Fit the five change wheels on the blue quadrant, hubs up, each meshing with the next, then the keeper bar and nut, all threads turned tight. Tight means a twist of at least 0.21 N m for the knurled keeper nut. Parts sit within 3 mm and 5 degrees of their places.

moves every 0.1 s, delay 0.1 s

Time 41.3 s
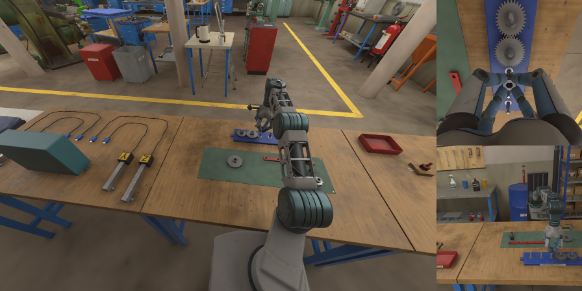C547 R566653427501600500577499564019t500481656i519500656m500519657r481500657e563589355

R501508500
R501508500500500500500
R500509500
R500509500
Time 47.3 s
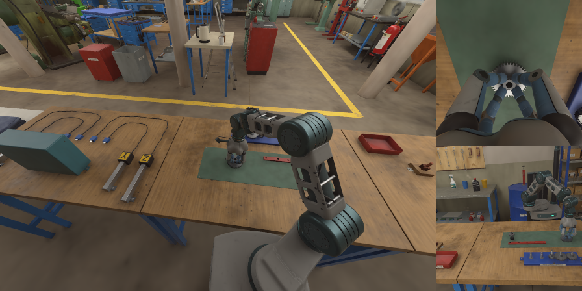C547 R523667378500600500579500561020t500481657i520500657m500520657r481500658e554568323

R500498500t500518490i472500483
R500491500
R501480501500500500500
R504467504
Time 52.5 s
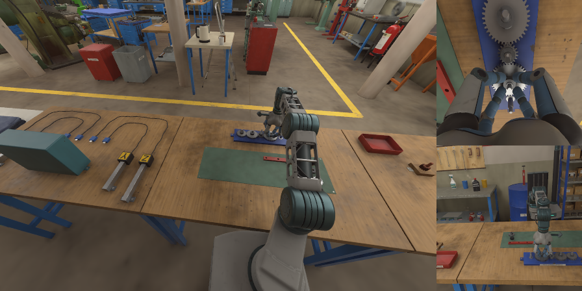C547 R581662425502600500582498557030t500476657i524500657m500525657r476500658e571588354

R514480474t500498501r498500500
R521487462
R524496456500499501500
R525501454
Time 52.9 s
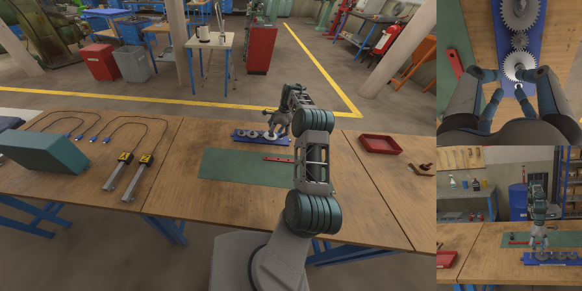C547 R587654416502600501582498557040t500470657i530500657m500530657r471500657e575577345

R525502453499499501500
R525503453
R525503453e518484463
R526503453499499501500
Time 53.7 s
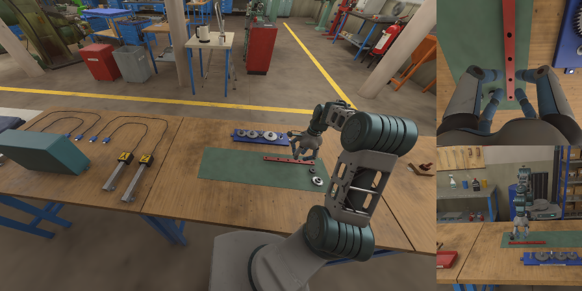C547 R608657376501600501580499559041t500470658i530500657m500530657r471500657e590560313

R525503454500499500500
R523503457
R521503461
R516502471499500501500
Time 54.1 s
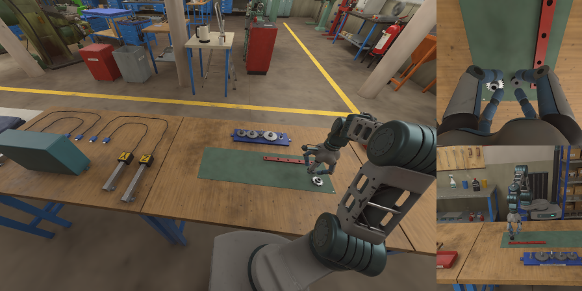C547 R619658357501600501579499561041t500470658i530500657m500530657r471500657e594556299

R510502482
R505501492499500500500
hold
hold
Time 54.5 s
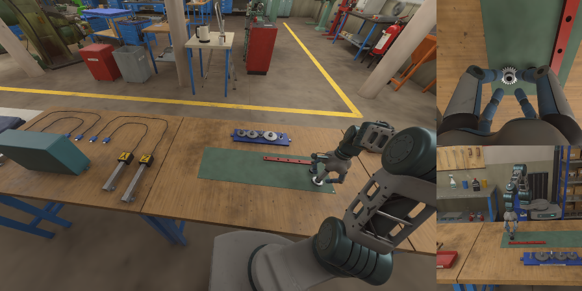C547 R624659348500600501579500561041t500470658i530500657m500530657r471500657e596555293

hold
hold
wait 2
R500504500t500503499i497500499m500497499r504500499
R500509500t500507497i489500496m500489496r511500496
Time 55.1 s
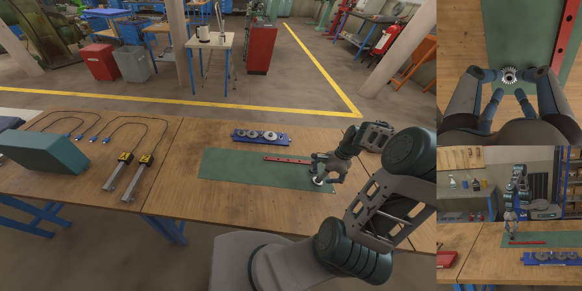C547 R624659348500600500579500561040t500470658i530500657m500529657r471500657e596555294

R500512500t500503499i495500499m500495499r505500499
R500513500t500506498i490500496m500490496r510500496
R500512500t500499501i501500501m500501501r499500501
R500509500500499500500t500497502i505500503m500506503r494500503
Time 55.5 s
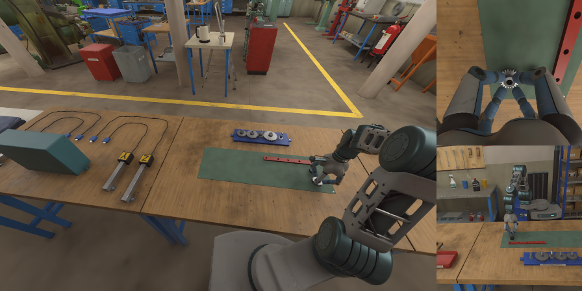C547 R624665348500600500579500561025t500477655i521500654m500520654r480500654e597556296

R500505500i507500503r492500503
hold
hold
hold
Rt500505500i495500500m500494500r505500500
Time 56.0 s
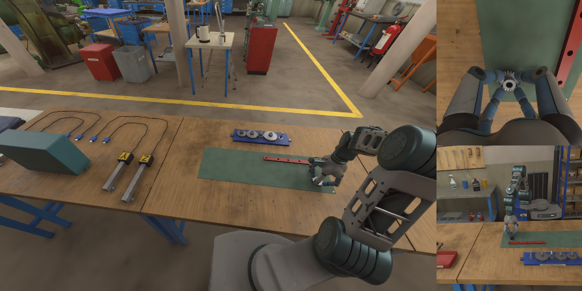C547 R624666348500600500579500562036t500473658i527500657m500527658r473500657e597557297

R500501501i495500500r505500500
Rt500505500i495500500m500494500r505500500
R500500500t500505500i495500500m500494500r505500500
Rt500505500i495500500m500494500r505500500
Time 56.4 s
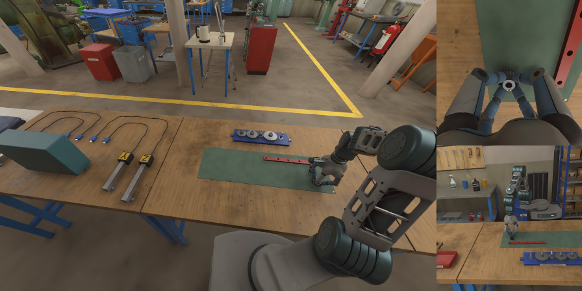C547 R624667348500600500579500561024t500478658i522500657m500521658r478500657e598557297

Rt500500499i495500500m500499500r501500500
Rt500505497i494500497m500492496r507500497
Rt500513493i483500490m500480489r518500490
Rt500519490i473500483m500471482r528500483
R500499500t500520489i472500482m500470481r529500482
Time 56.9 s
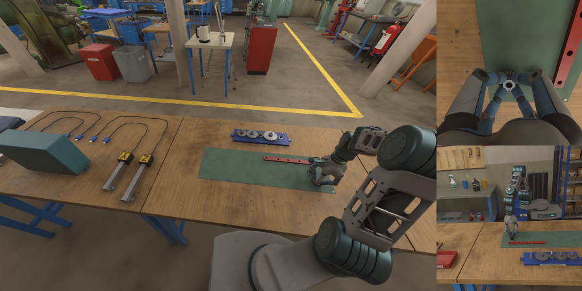C547 R624667348500600500579500562021t500480657i519500657m500519658r480500657e597557297

R500492500t500519490i473500483r528500483
R500483501
R498473506
R495466513e494496493
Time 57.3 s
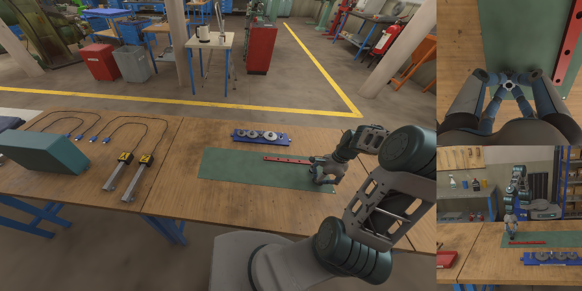C547 R624663348500600500579500561019t500481656i518500657m500519657r480500657e597556296

R491470525
R487480536
R484491546
R483497549
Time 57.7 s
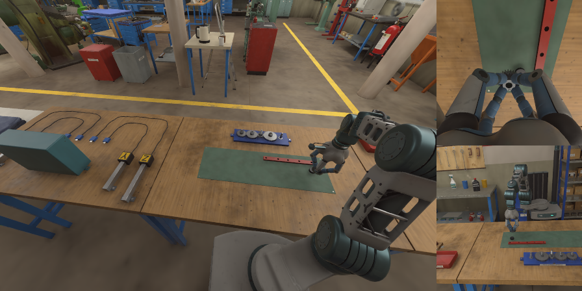C547 R620652358500600500579500561019t500481656i518500657m500519657r480500657e594556298

R484499549
R483500549
R483500549
R483500548
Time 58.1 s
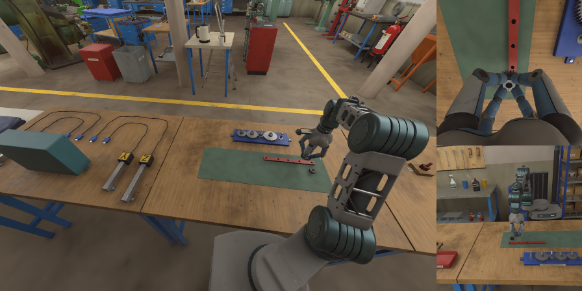C547 R613651378500600499579500561019t500481656i518500657m500519657r480500657e591561314

R483500548
R483500549
R483499549
R483499548
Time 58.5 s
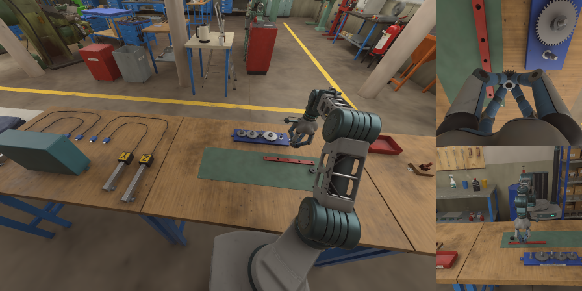C547 R606651399500600499579501561019t500481656i518500657m500519657r480500657e587570332

R484500545
R486500540
R490500529
R494499518
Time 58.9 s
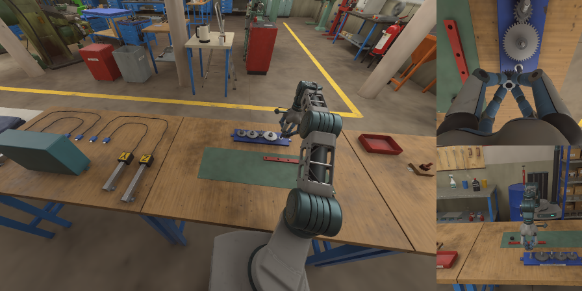C547 R599651418500600499579501561019t500481656i518500657m500519657r480500657e581584348

R498498509
hold
hold
hold
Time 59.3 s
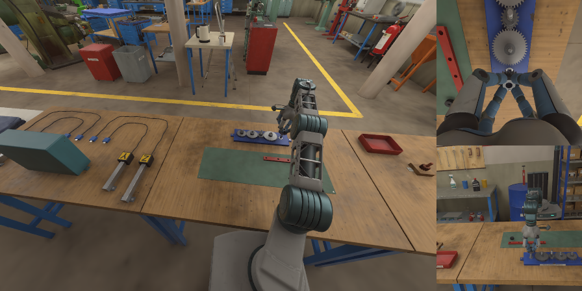C547 R598651423500600500579500562019t500481656i518500657m500519657r480500657e579590353

hold
hold
hold
R500502500500502499500
R501504501500504499500
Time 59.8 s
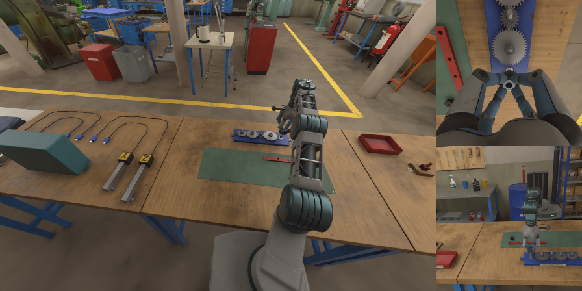C547 R598651423500600500579500561019t500481656i518500657m500519657r480500657e579590353

R500507501501504499500e502504500
R500510500501504499500e504503497
R501510499500504500500t500518491i473500483e503502498
R499508500500503500500
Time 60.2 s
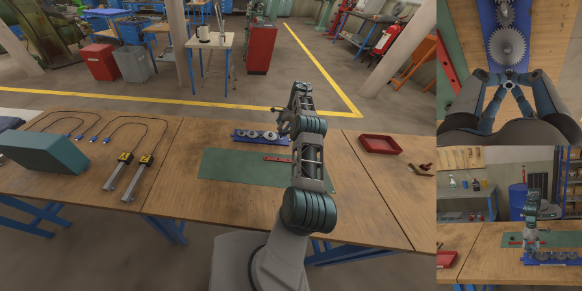C547 R598655423502600500583498556019t500481656i518500657m500519657r480500657e578591353

R499508501500502500500
R500508499
R500509500
R500508500
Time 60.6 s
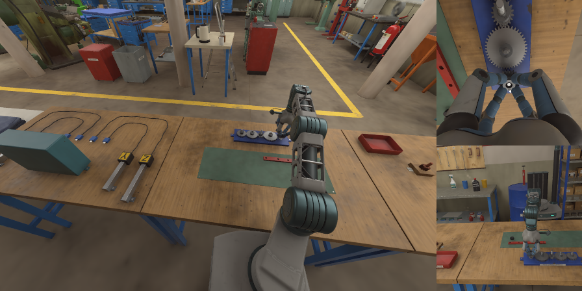C547 R598659423502600500584499554019t500481657i518500657m500519657r480500657e579592353

R500508500
R500508500
R500506500
R500504500
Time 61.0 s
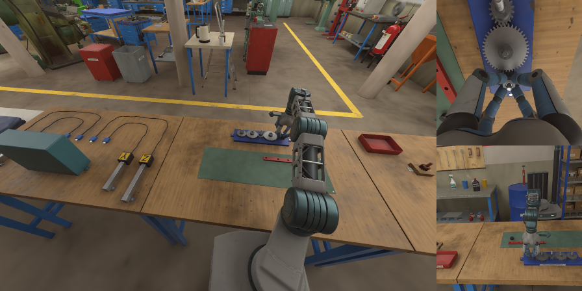C547 R598663423502600500584499554019t500481657i518500657m500519657r480500657e580592353

R500502500
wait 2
Rt500509496i486500493m500484492r515500493
Rt500501500i501500500m500501500r500500501
R500500500t500498500i502500500m500502500r498500500
R500498500t500496500i504500500m500504500r496500500
R500492500t500489500i510500500m500511500r490500500
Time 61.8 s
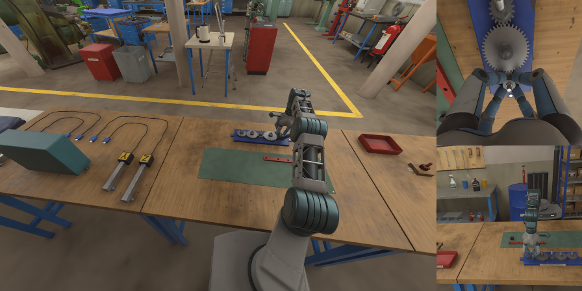C547 R598663423502600500584499554024t500479657i521500657m500521658r478500658e580593353

R500484497t500486500i514500500m500514499r486500499
R500480485t500490500i510500500m500510499r490500499
R500481471500499501500t500496500m500505500r495500500
R501488457500497501500e513460459
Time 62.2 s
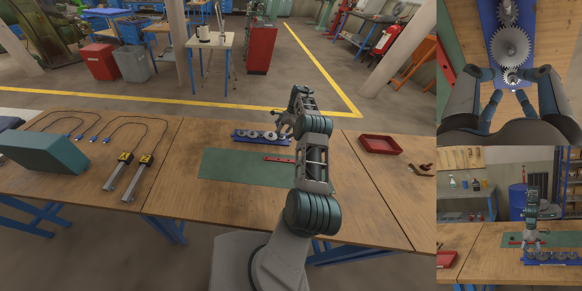C547 R598657419502600500584498554050t500465657i533500657m500534657r466500657e580588350

R500498449500497501500e513464454
R499505446499497501500
R499507447499497501500
R499508451499497501500
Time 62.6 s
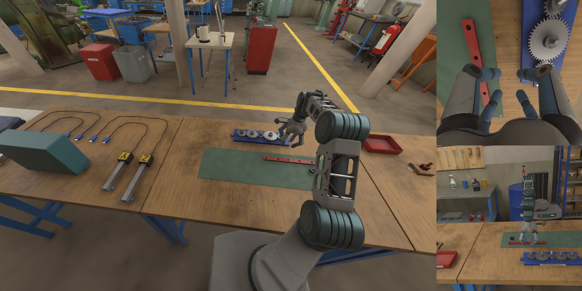C547 R598656398501600501581499558051t500465657i534500657m500535658r465500657e585571332

R500508456499498501500
R500506468499498501500
R500503480
R500502491
